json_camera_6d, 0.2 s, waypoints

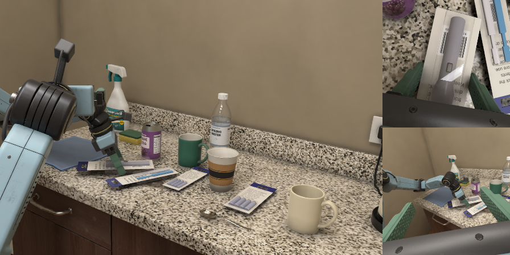R -232 -63 747, -15 -19 97, 99 -2 14, 110. L -219 119 1239, 37 86 34, 19 29 -94, 72. Camera 492, 5 -96 -28
{"right": {"position": [-0.232, -0.063, 0.747], "rotation": [0.007, -0.982, -0.190, 0.989, -0.021, 0.145], "gripper": 0.110}, "left": {"position": [-0.219, 0.119, 1.239], "rotation": [0.908, -0.415, 0.056, 0.189, 0.287, -0.939], "gripper": 0.072}}

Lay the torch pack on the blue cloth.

{"right": {"position": [-0.232, -0.063, 0.747], "rotation": [0.008, -0.982, -0.190, 0.989, -0.020, 0.145], "gripper": 0.110}, "left": {"position": [-0.218, 0.104, 1.235], "rotation": [0.910, -0.410, 0.058, 0.188, 0.284, -0.940], "gripper": 0.065}}
